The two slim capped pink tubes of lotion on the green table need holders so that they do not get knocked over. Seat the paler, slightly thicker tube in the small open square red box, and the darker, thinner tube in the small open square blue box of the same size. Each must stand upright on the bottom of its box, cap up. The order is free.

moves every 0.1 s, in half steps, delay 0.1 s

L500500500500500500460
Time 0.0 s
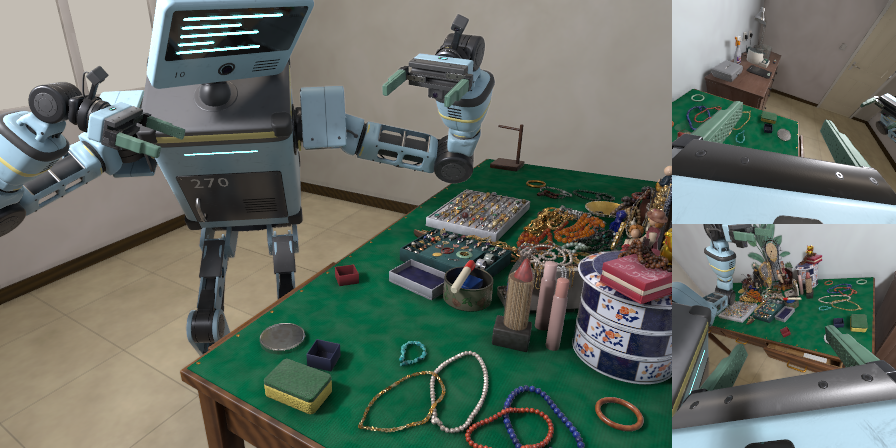C523 R421553475593536493491503400110e316589487 L532536470444525421417490555110e571589551

L504504497502498500460
L511512494502496500460
L522524488506492497460
L537538481509488496461
L550552473511482494500
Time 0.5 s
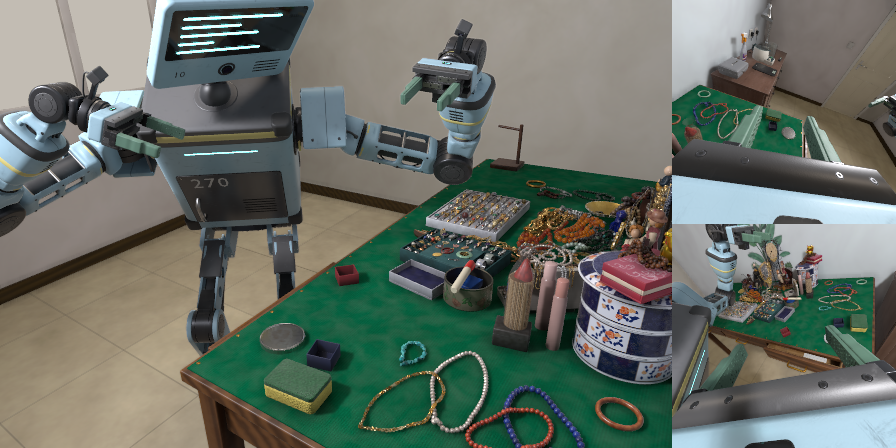C523 R421553475593536493491503400110e316589487 L534539469447528420416489553058e571590551

L561566467513478494500
L569574465517476493500
L573576465517474491500
L573574463517474491500
L571574463517474491500
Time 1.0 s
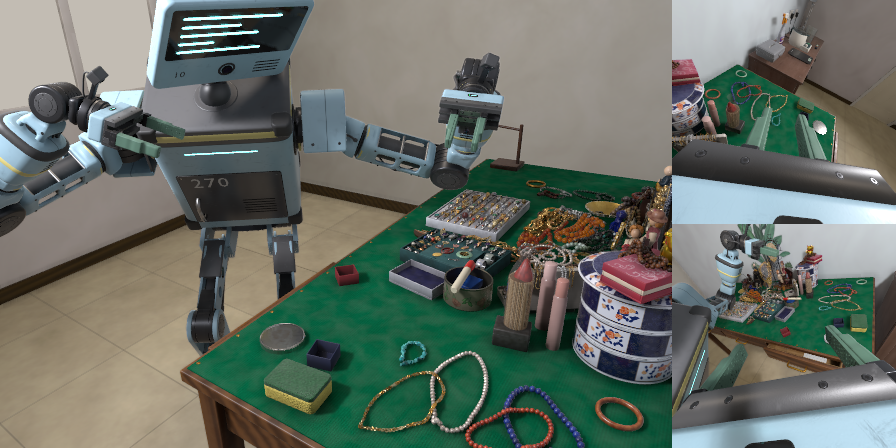C523 R421553475593536493491503400110e316589487 L553558459468543415405490531034e569595554

L571574465517472491500
L571576467517472491500
L571574467517474491500
L571572467517476493500
L564564470513476494500
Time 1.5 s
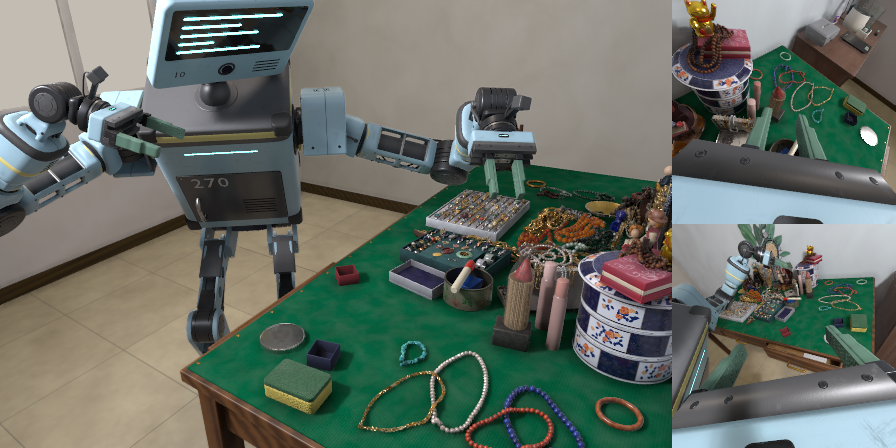C523 R421553475593536493491503400110e316589487 L572579449493558419400495506034e570593556

L554554474511480494500
L540540483509486494500
L527524489505490495500
L513512494502494498500
hold
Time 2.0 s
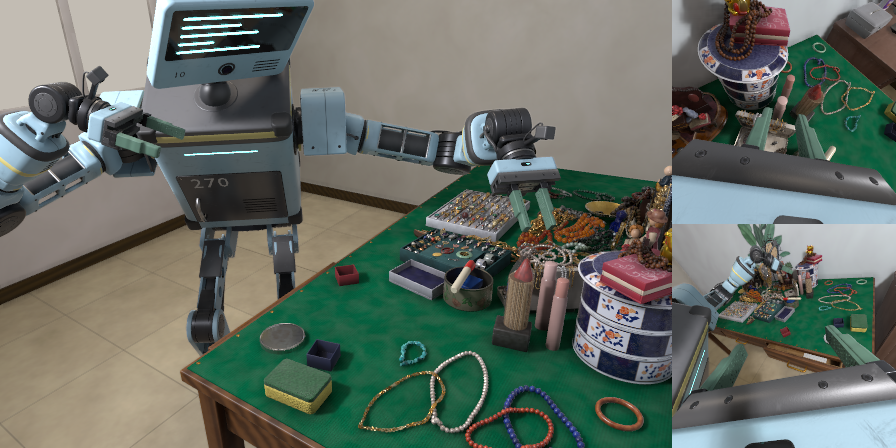C523 R421553475593536493491503400110e316589487 L583591443507564424400500491034e572587555

hold
hold
hold
L499504496e499504494
L500510490
L503516481
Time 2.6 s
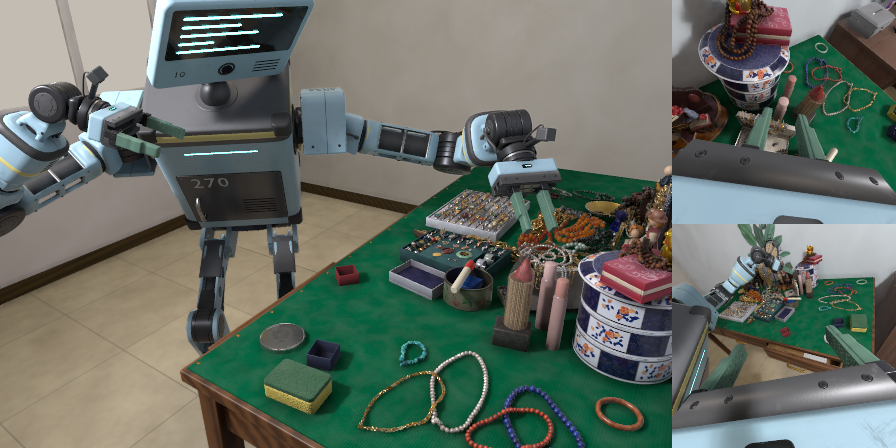C523 R421553475593536493491503400110e316589487 L584591443507564424400500491034e572587555

L504522475
L503528471
L502532467
L503530469
L503528471
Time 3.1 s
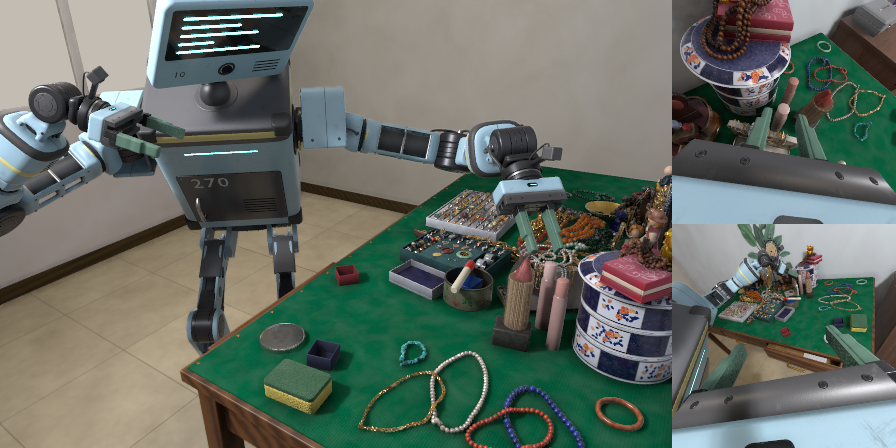C523 R421553475593536493491503400110e316589487 L584597436507564424400500491034e572586551

L501528473
L502524475
L501518484
L500512490
hold
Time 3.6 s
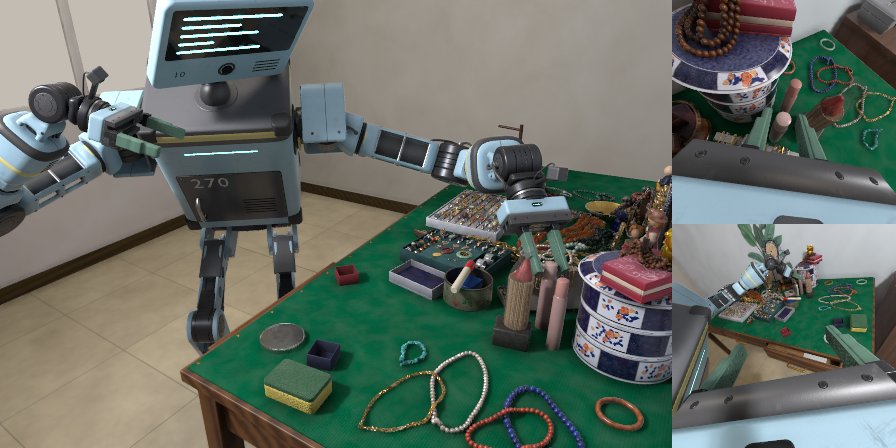C523 R421553475593536493491503400110e316589487 L585604429507564424400500491034e569591544

hold
hold
L502500500500500500496
hold
L500500500500500500496
hold
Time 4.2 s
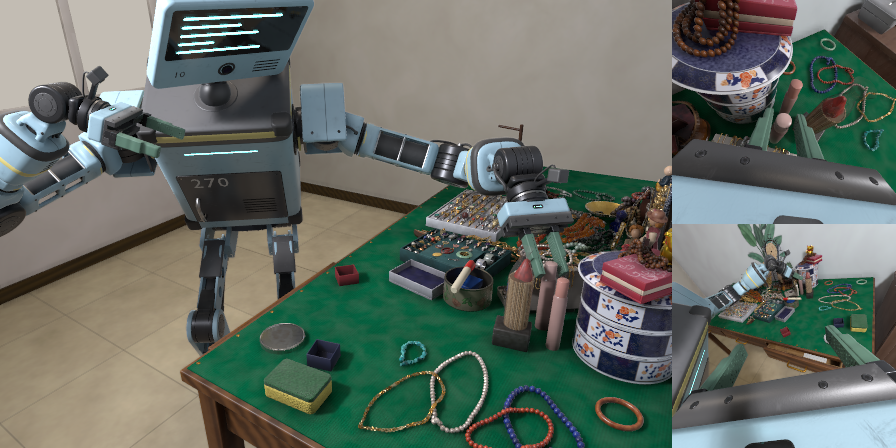C523 R421553475593536493491503400110e316589487 L585605429507564423400500491030e569592544

L500500500500500500496
hold
L500500500500500500496
hold
L500500500500500500496
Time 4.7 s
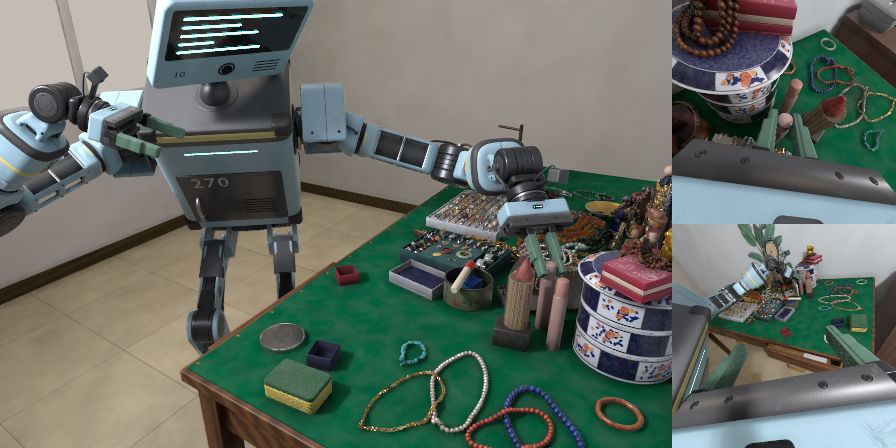C523 R421553475593536493491503400110e316589487 L585605429507564423400500491019e569592544

hold
L500494500500500500496
L500486500
L500468500500500500505
L500448500
L500430500
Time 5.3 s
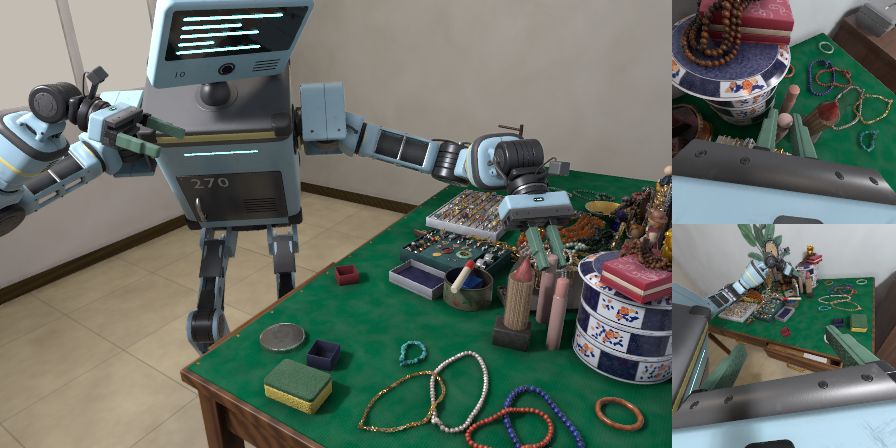C523 R421553475593536493491503400110e316589487 L585600429507564424400500491018e569591543

L498420500
L498416500500506502500
L496416501500516502500
L485420507500522500500
L464430517500526500500
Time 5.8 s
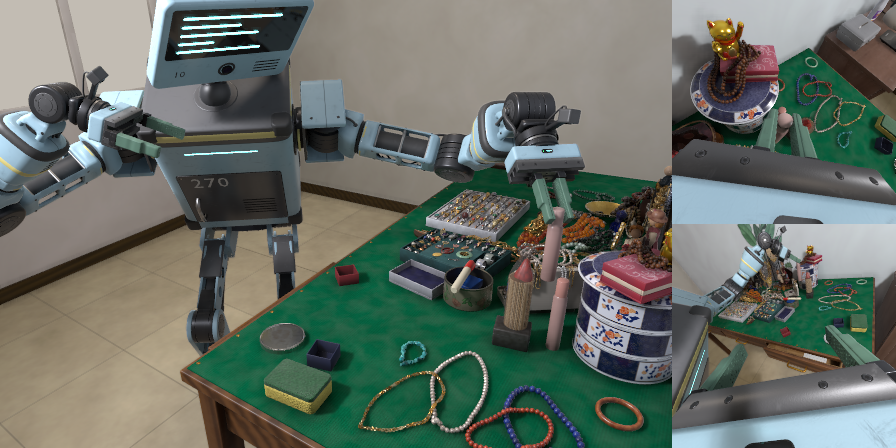C523 R421553475593536493491503400110e316589487 L585580429503564423400500496018e569584535

L440450529500528500500
L424476538500528500500
L415496546500528500500e510506545
L411504546498528500500
L411508546500526500500
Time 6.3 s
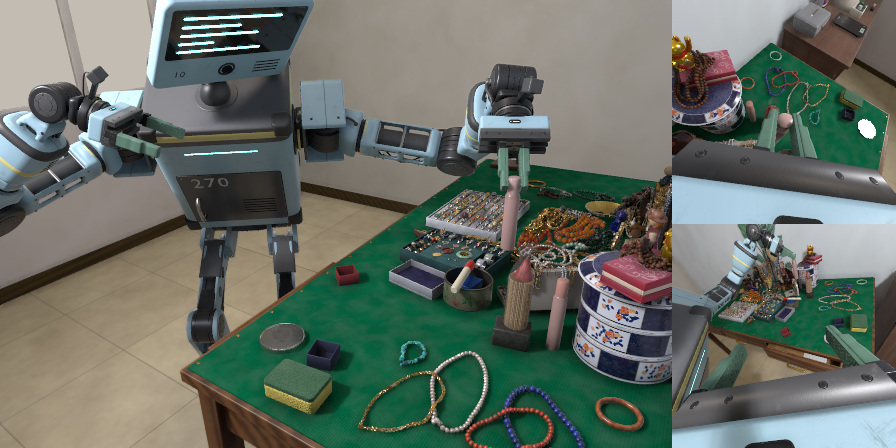C523 R421553475593536493491503400110e316589487 L566569439482564425403500524018e570582539

L411512546500526500500
L409516547500526502500e501518526
L410518544500526502500e494538511
L412522544500526500500e491544504
L413524546500526500500e491540506
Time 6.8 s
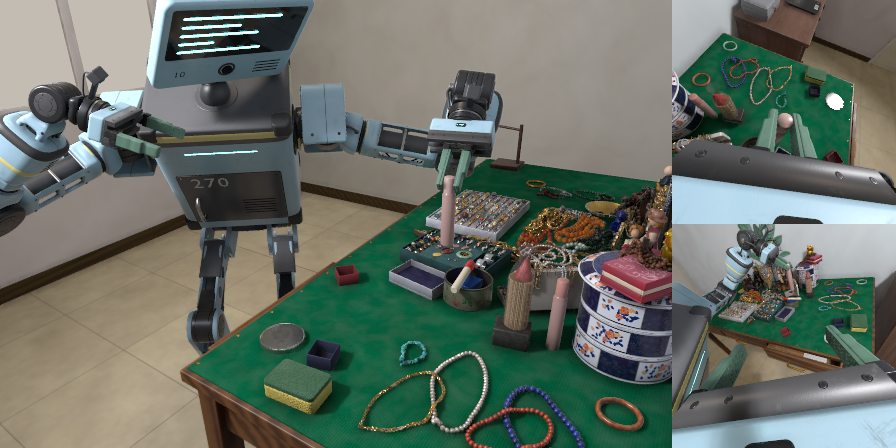C523 R421553475593536493491503400110e316589487 L542573452465564432411500546018e571586548

L411526546502526502500e490540502
L412526544500526502500
L412526544500526500500
L413526546500526500500
L413524546500524500500
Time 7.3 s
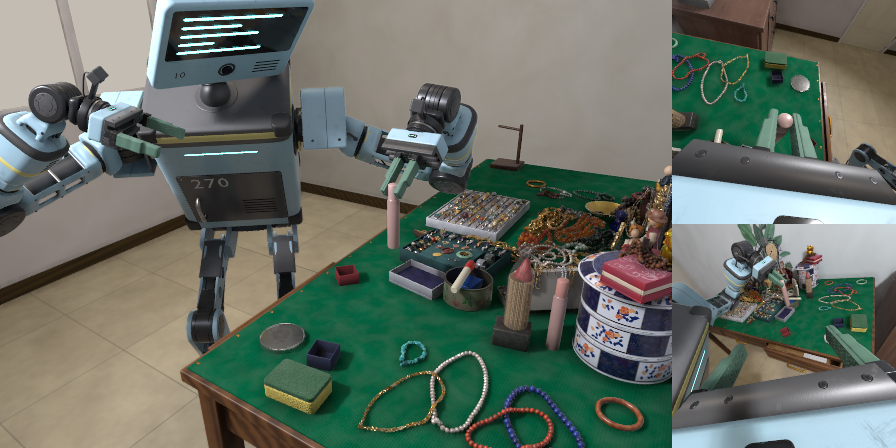C523 R421553475593536493491503400110e316589487 L518580465450564442425501566018e568596549

L416526543500524500500
L427532537502522500500
L444538530502518500500
L465536519500512502500
L485530509
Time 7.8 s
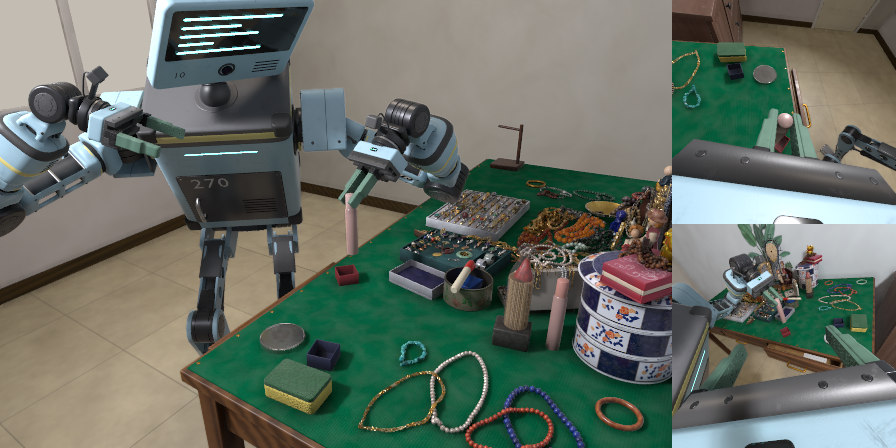C523 R421553475593536493491503400110e316589487 L499589475440565453439500579018e566603549

L496518503
L500508500
hold
hold
hold
L498504502
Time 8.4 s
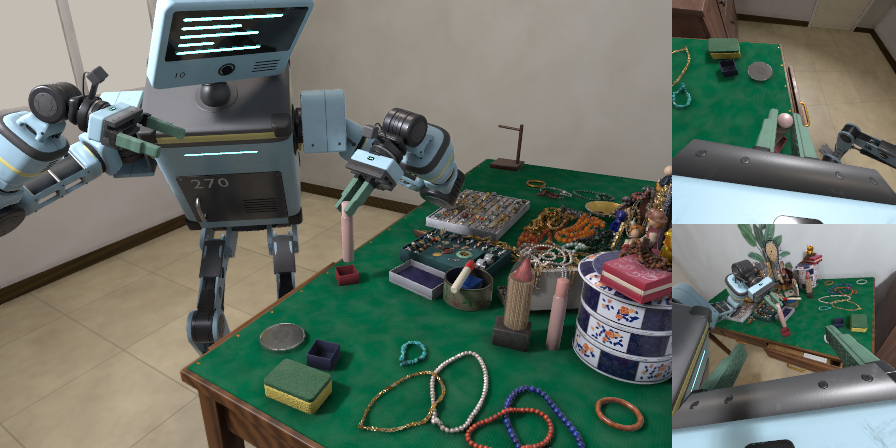C523 R421553475593536493491503400110e316589487 L498592476438564454440500580018e564607550

L498510502
L497522505
L495530507
L497536507
L497540505
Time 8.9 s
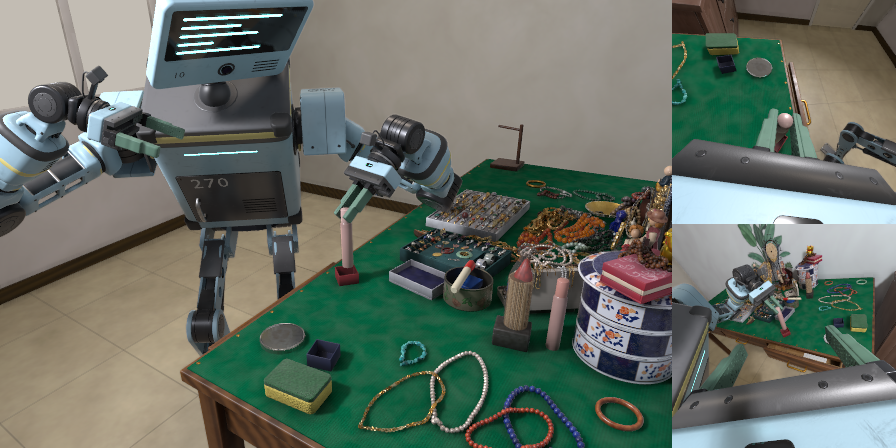C523 R420553475593536493491503400110e316589487 L498596477439564454440501580018e563610553

L506500499500500500500
hold
L504500499
hold
hold
L502502500
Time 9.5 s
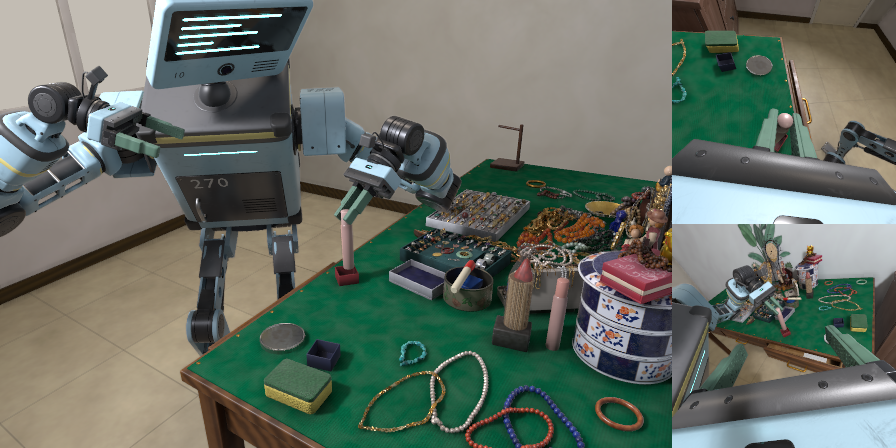C523 R420553475593536493491502400110e316589487 L498597477440565454440501580018e562610554

Le505490507
Le512480512
L502498500e514476512
hold
hold
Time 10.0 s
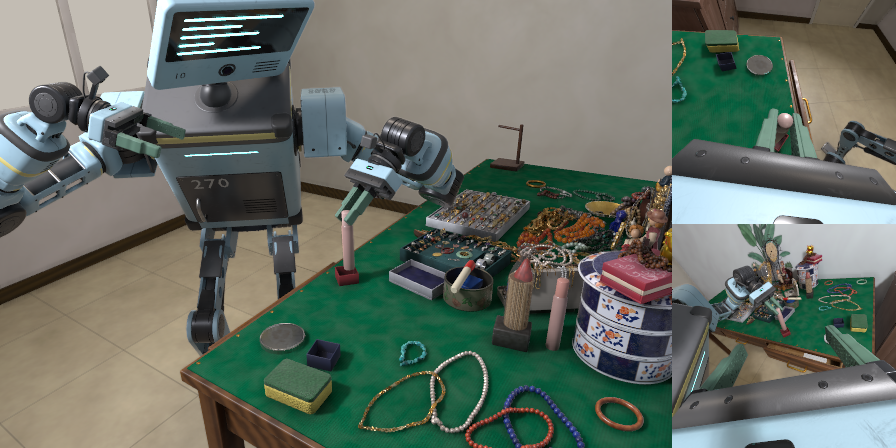C523 R421553475593536493491502400110e316589487 L498597477439565454440501580018e564607555

hold
hold
hold
R500500500 Le510480510
Le520458521
Le523448524
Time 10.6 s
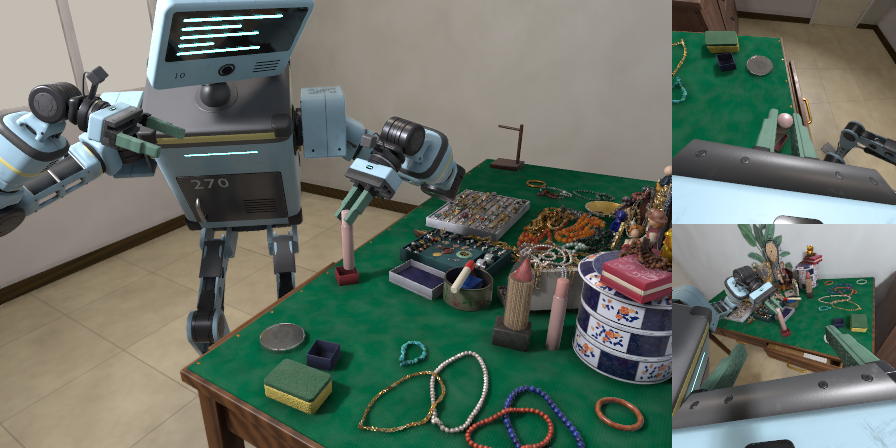C523 R421553475593536493491503400110e316589487 L498597477439565454440501580018e566605556

L500498500e520448523
Le515454518
Le513458516
hold
hold
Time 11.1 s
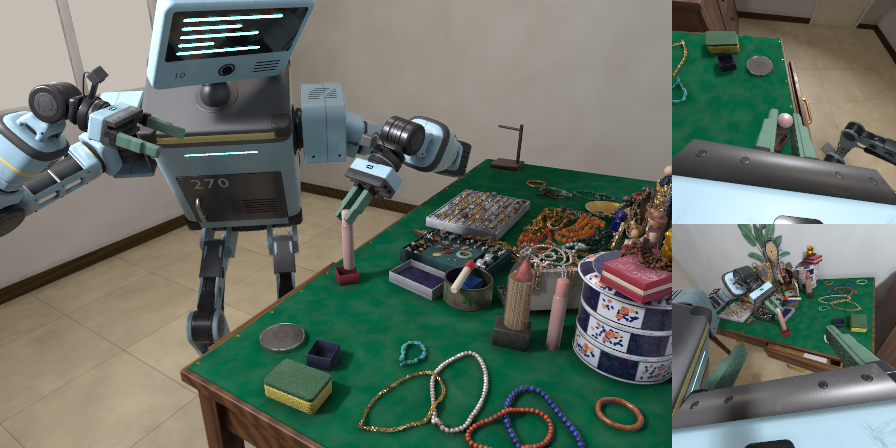C523 R421553475593536493491503400110e316589487 L498597477439565454440501580018e571592562

L498502500500500502500
L496508501503500504500
L496518501
L496526501
L498526500
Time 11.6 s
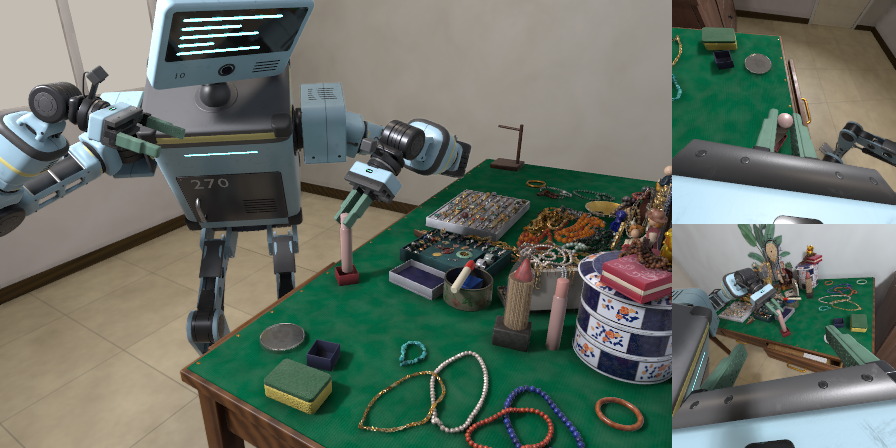C523 R421553475593536493491503400110e316589487 L497600477438564455440499580018e570592562

L500522500
L500516500
L500512500
hold
hold
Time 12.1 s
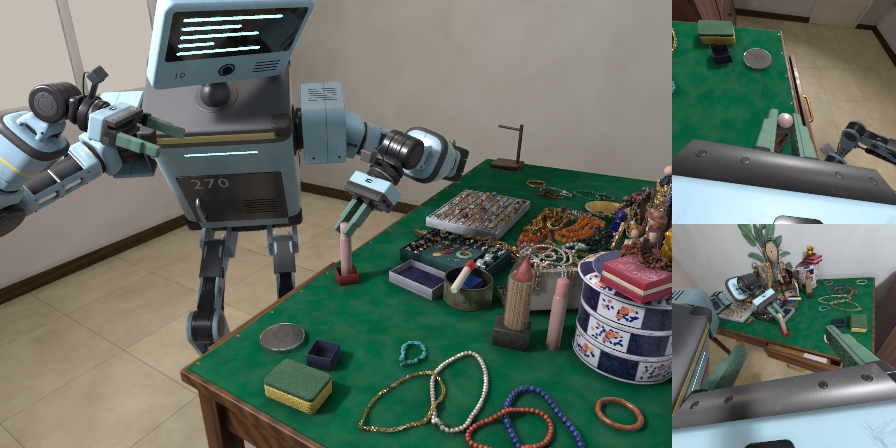C523 R421553475593536493491502400110e316589487 L497604477438564454440499580018e569595564

L500504500502500500515
hold
L500502500500500500500
hold
L500494500
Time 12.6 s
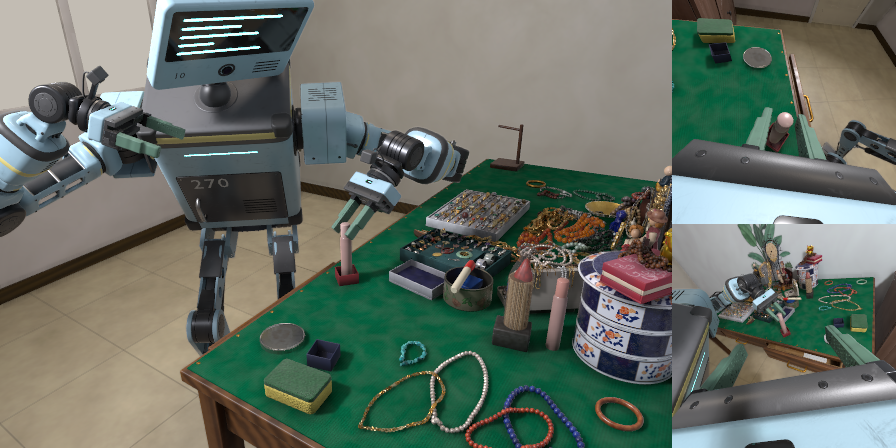C523 R421553475593536493491503400110e316589487 L497605477438564455440499580033e569595564

L502486502
L505470503
L505450505
L514440499500492500500
L531436490500478500500
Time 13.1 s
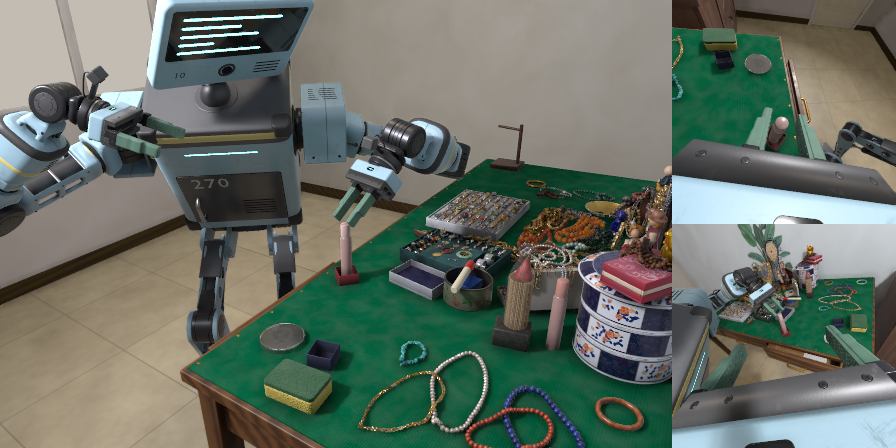C523 R421553475593536493491503400110e316589487 L498596478439564454439499579033e570593563

L550450475500468500496
L571472457500464500500
L586488446500464500496
L591496443500464500500
L593496443500464500500
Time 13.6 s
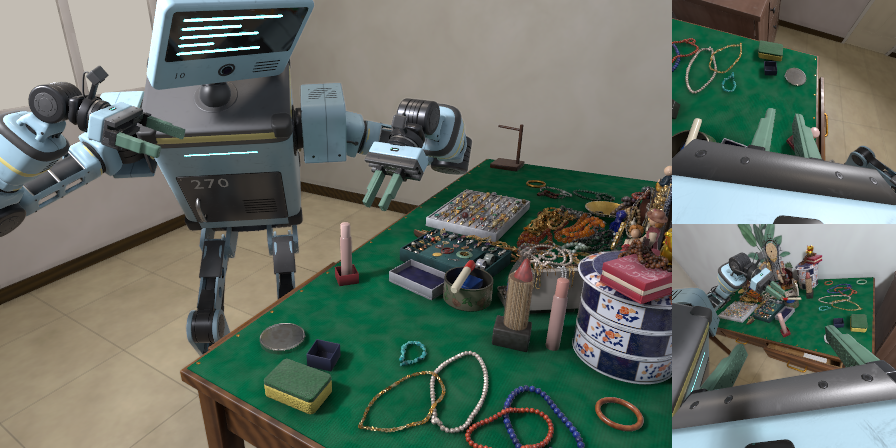C523 R421553475593536493491503400110e316589487 L516587467455565438418499558025e571589562

L593496443500464500500
L593496443500464498500
L592496445498464498500
L592496445498464498500
L594496445500464498500
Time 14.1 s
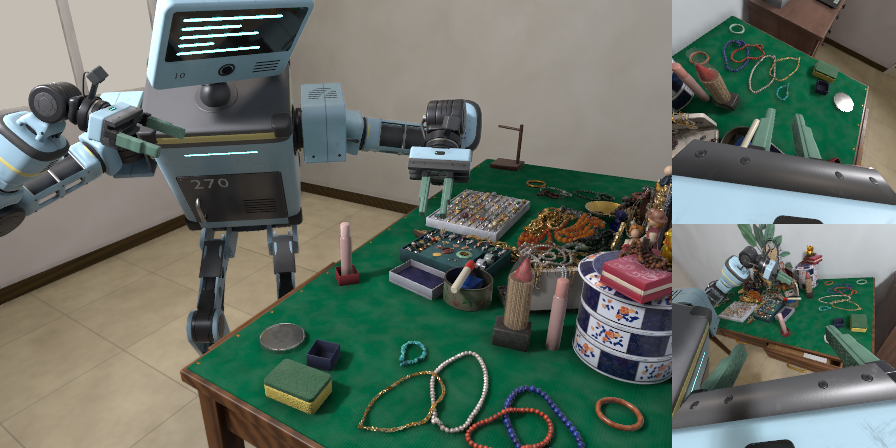C523 R421553475593536493491503400110e316589487 L541586451478564427404499528025e573582560

L594496445500464498500
L592496445500464498500
L592494447500464498500
L590494447498464500500e492414467
L583496453498468500500e489430459
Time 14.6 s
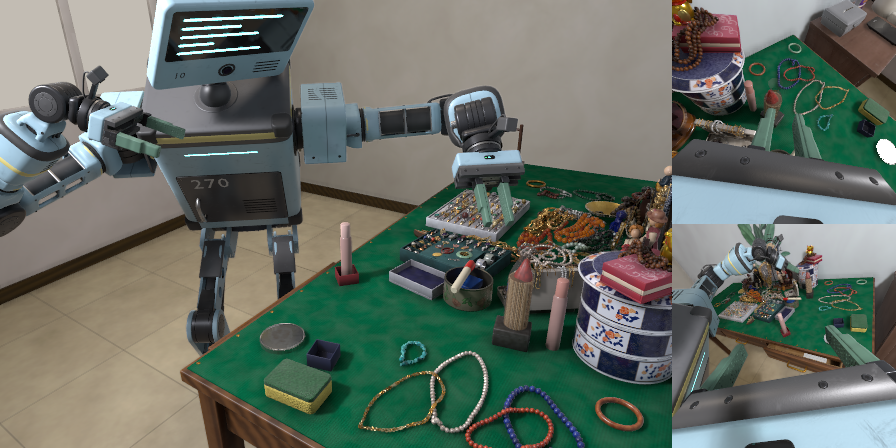C523 R421553475593536493491502400110e316589487 L566585436504565424400500494025e574563555

L570498459500472498500e487444460
L551498468500480498500
L533500480500486500500
L519500491
L506500497
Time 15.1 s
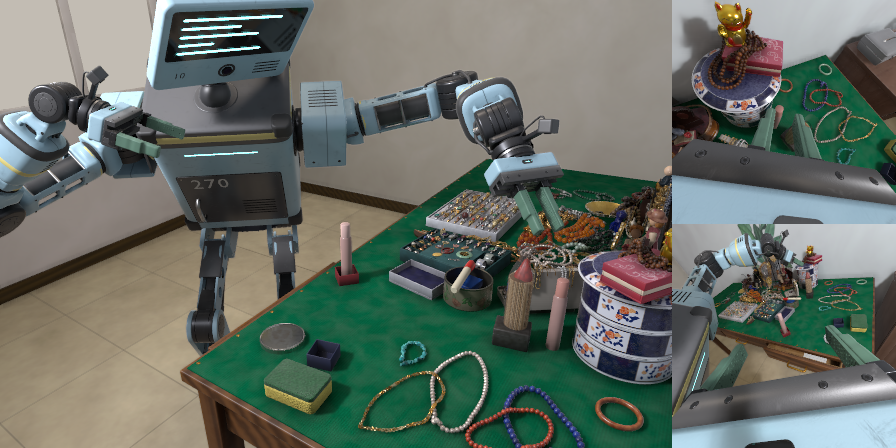C523 R421553475593536493491503400110e316589487 L580584427520564426403500474025e570549545

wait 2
L500500500
L500502500
L502508500
L502518498500500498500
L503528493498498498500
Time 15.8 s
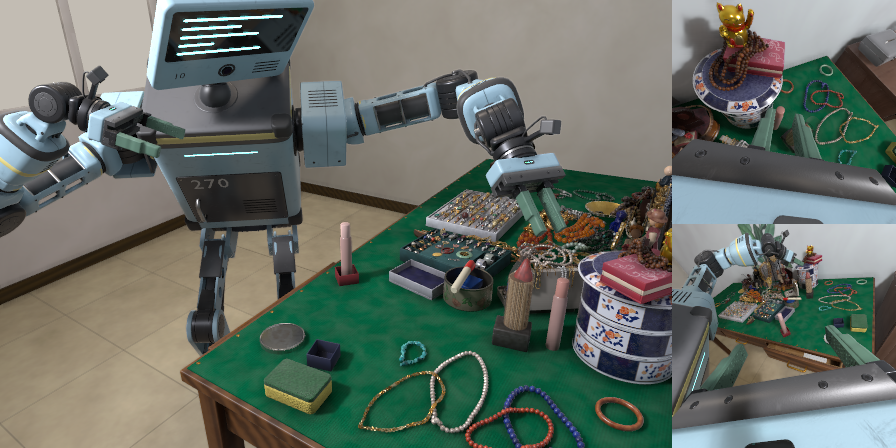C523 R421553475593536493491503400110e316589487 L581585427520564426403500474025e570548545

L503540491
L503550491498500498500
L504552489496502499500
L504548487
L505538483498500500500
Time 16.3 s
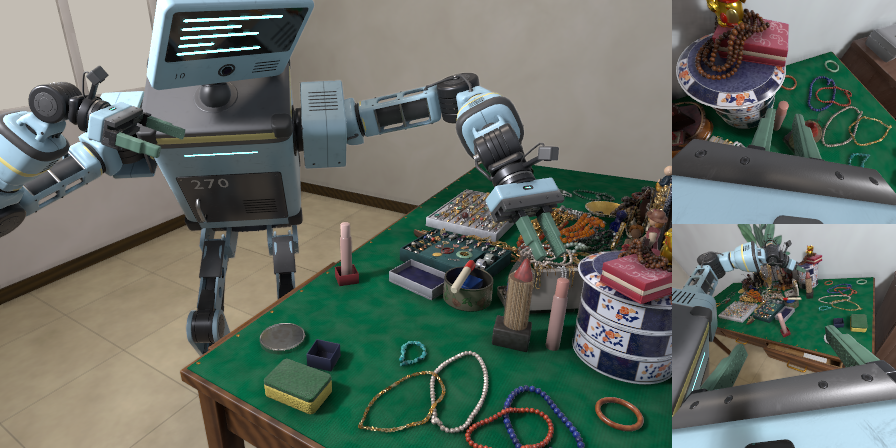C523 R421553475593536493491503400110e316589486 L581595425521563425404501474025e570550542

L506526479
L508516474
L507512472
L506508475
L505504483
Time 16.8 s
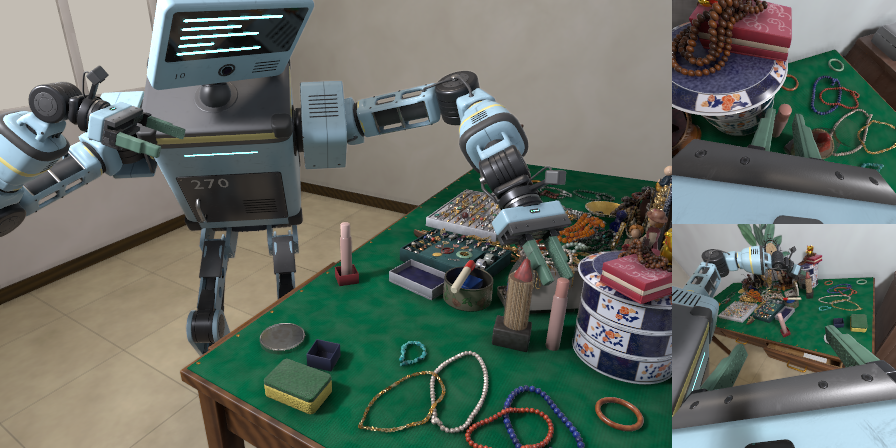C523 R421553475593536493491502400110e316589486 L583603419520562424403500474025e568549534

L503500491
L502500498
hold
hold
L500500500500500498496
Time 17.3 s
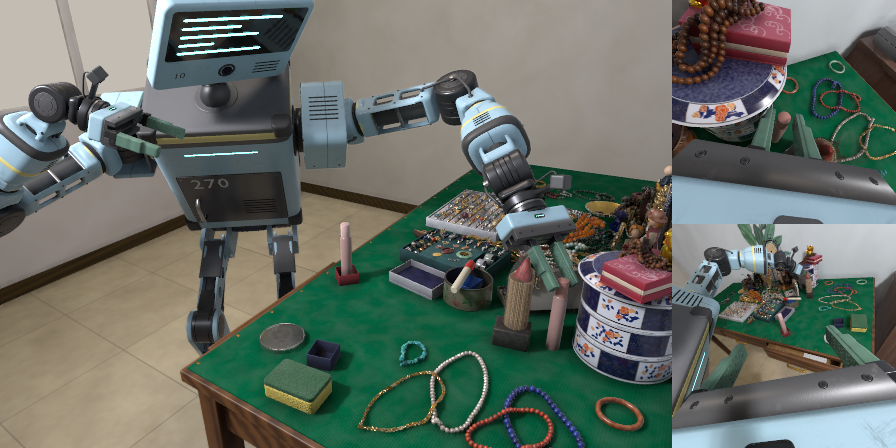C523 R421553475593536493491503400110e316589487 L584604416520562424403500474025e567548532

hold
L500500500500500500496
hold
L500500500500500500496
hold
L500498500500500500496
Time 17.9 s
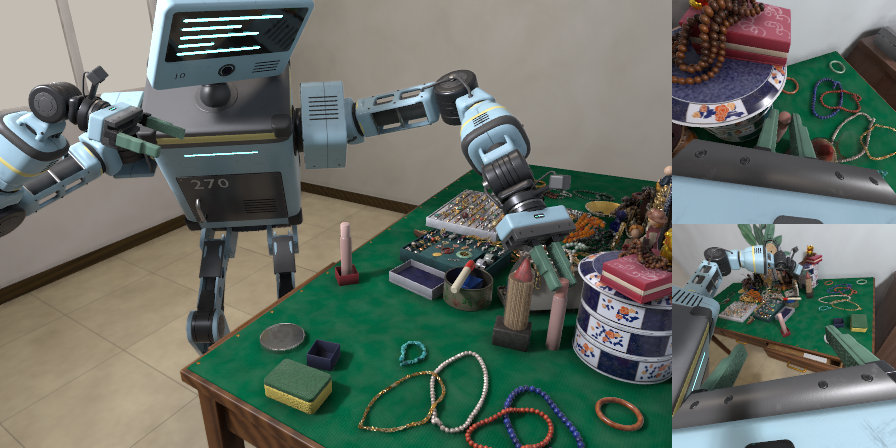C523 R421553475593536493491503400110e316589487 L584604416521562424403500474017e567548532

L498490500
L494478501500500500505
L490458502
L488440502
L492422501
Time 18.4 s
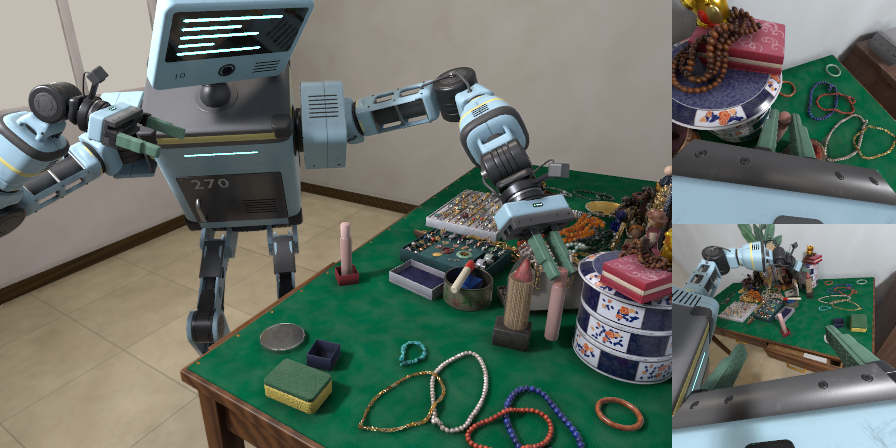C523 R421553475593536493491503400110e316589486 L583597416521562424403501474016e567546533

L496414501
L500412500500502500500
L500412500500504500500
L500412502500506500500
L496412501500506500500
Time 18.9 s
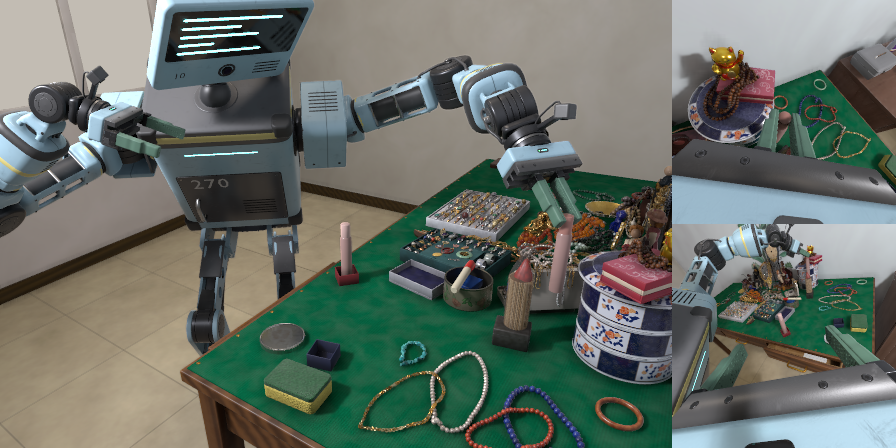C523 R421553475593536493491503400110e316589486 L582574416519562424403501476016e565540535

L482418499500506500500
L463426497498506500500e489476496
L436454495498506500500e492482499
L411480494500506500500
L399498492500508500500
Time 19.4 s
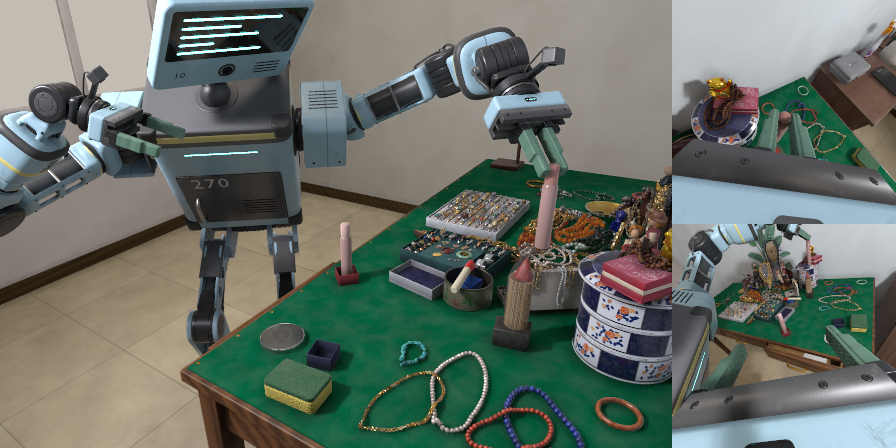C523 R421553475593536493491503400110e316589487 L571557416515561422402500482016e562534535

L397504490500508500500
L399514492500506500500
L401520493500506500500
L403526493500508500500e482482481
L405532493500508500500e481486475
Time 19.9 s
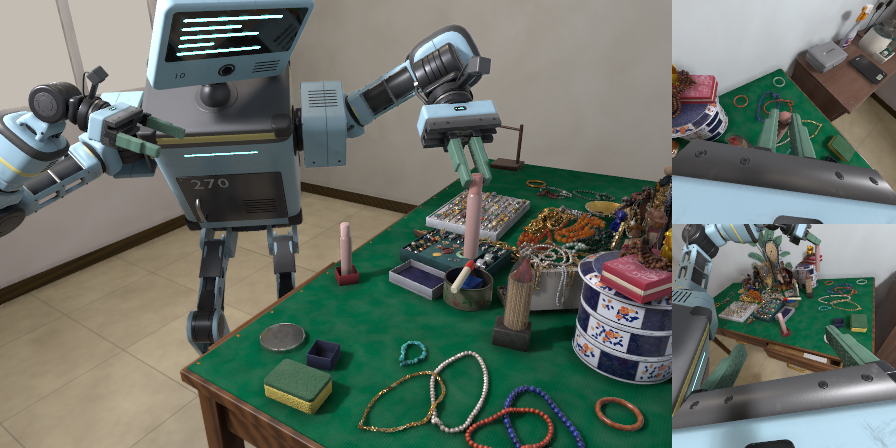C523 R421553475593536493491503400110e316589487 L546559415511561422401501487016e558526533

L405538491500506500500
L405542491500506500500
L407542492500506500500
L409542492498506502500
L409544492500506502500e478506455
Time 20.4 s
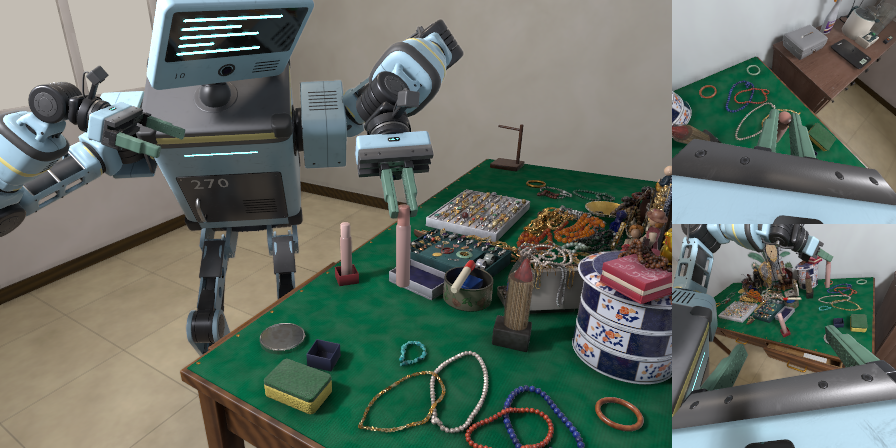C523 R421553475593536493491503400110e316589487 L521569413506562421400501493016e550522525

L407544492500508500500e485522450
L409544494500506500500e488534445
L415544493500506500500e490542445
L434546494e488536453
L455546496498504500500e492534465
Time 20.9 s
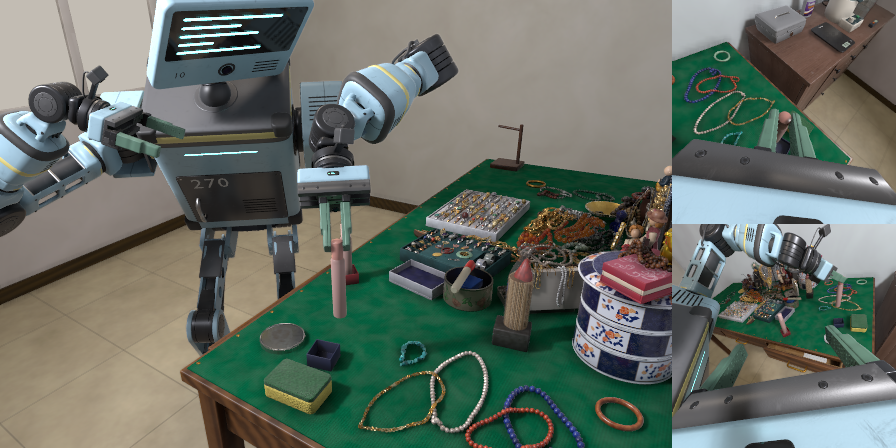C523 R421553475593536493491503400110e316589487 L494583412501562421400501499016e545528511

L475538498e500532478
L492526499e506528487
L500512500
L500504500
hold
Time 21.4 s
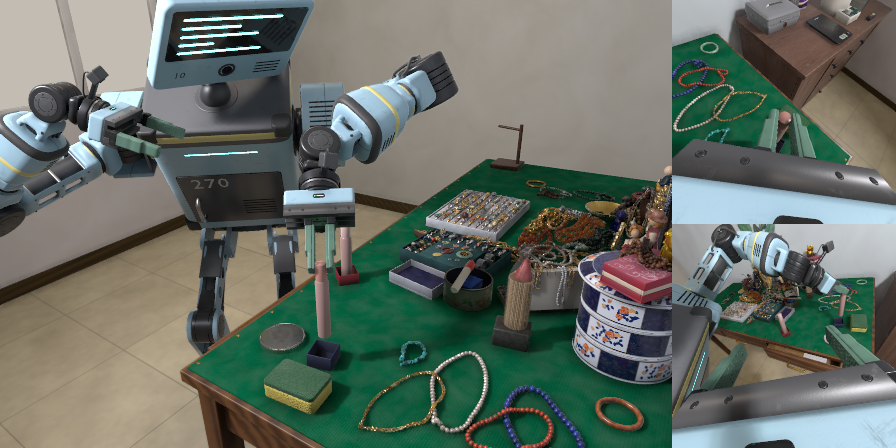C523 R421553475593536493491503400110e316589487 L489590411500561421400500501016e544535505

hold
L500506502
L499512504
L497522505
L497532505
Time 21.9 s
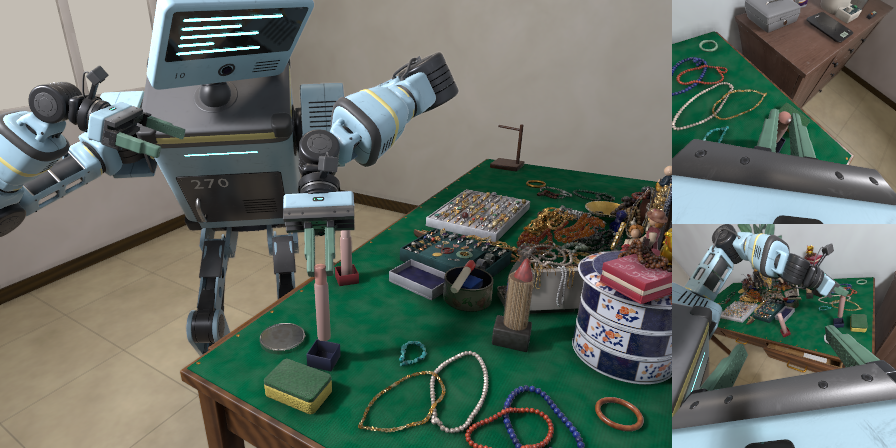C523 R421553475593536493491503400110e316589487 L489592412500561421400500501016e545536504

L497538505
L499538504
L498530502
L500524500
L500516500
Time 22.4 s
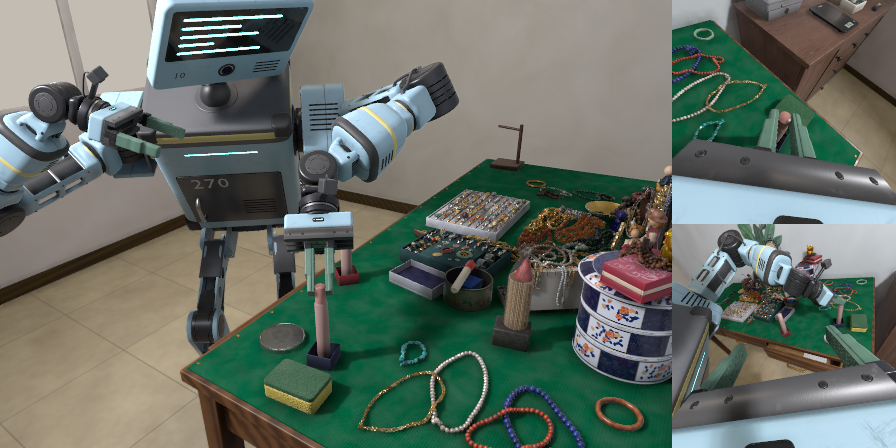C523 R421553475593536493491503400110e316589487 L489602413500561421400500501016e545540502

L500512500
hold
hold
L500502500500500500515
hold
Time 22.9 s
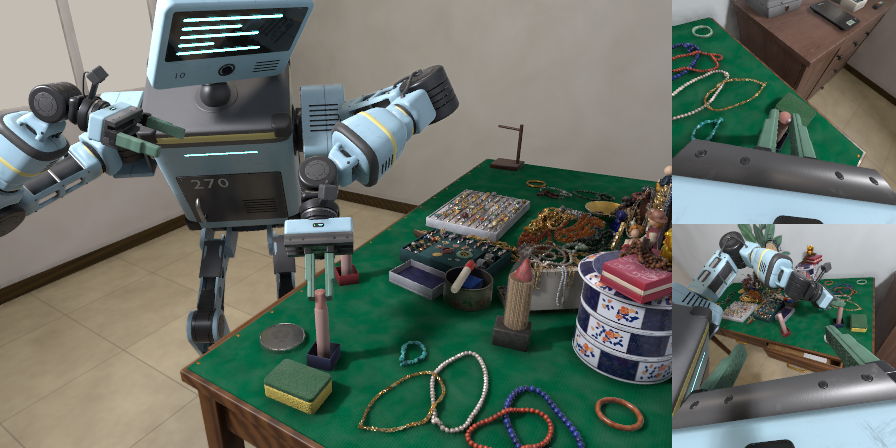C523 R421553475593536493491502400110e316589487 L489603413500561421400500501017e545541501

hold
hold
hold
L500490500
L499478504
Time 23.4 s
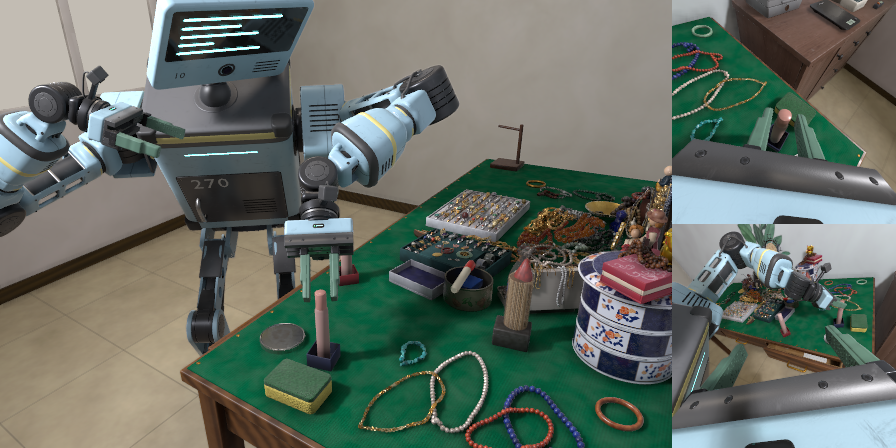C523 R421553475593536493491503400110e316589487 L489604413500561421400500501031e545541501

L500458510
L499440516
L499426529
L499420539502500500540
L499428541502500500540
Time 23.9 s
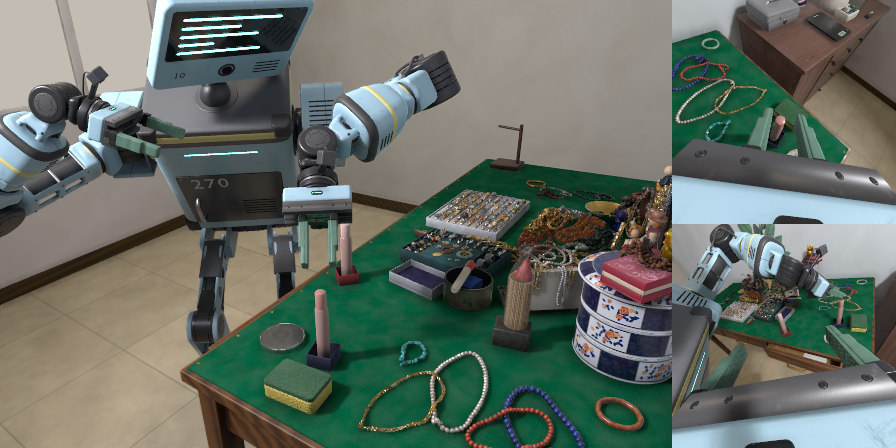C523 R421553475593536493491503400110e316589487 L489589418500561421400500501032e546535507

L498440537500500500540
L501460526500500500540
L501476516500500500540
L499490508500500500528
L500496502
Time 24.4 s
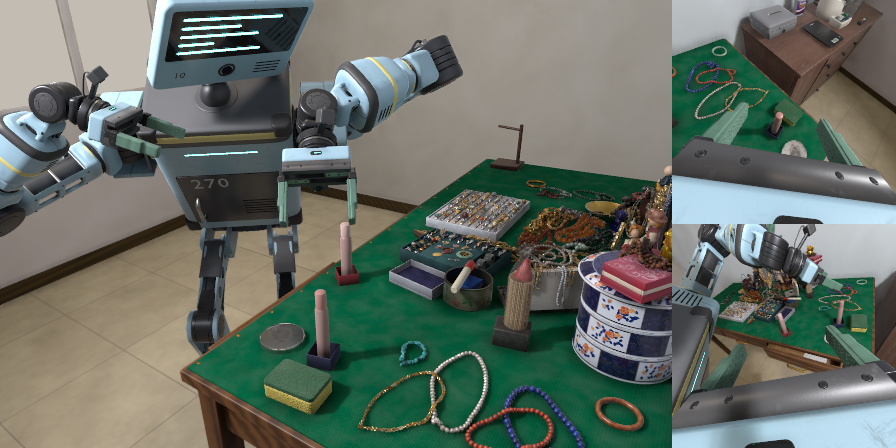C523 R421553475593536493491503400110e316589487 L489576425500561421400501501103e549528515

hold
hold
hold
hold
hold
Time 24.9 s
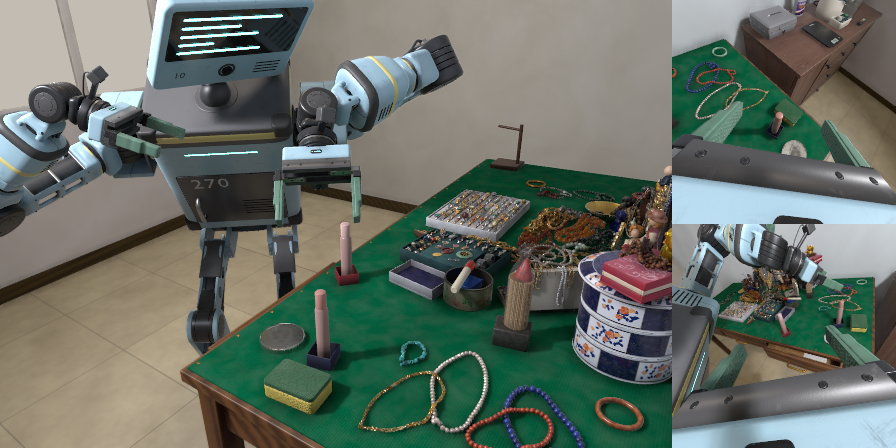C523 R421553475593536493491503400110e316589487 L489576425500561421400501501109e549528515

hold
hold
hold
hold
hold
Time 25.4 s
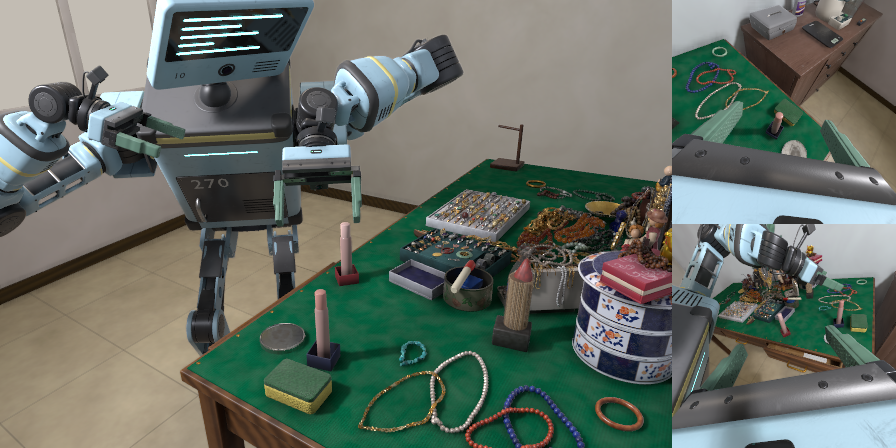C523 R421553475593536493491503400110e316589487 L489576425500561421400501501109e549528515

done
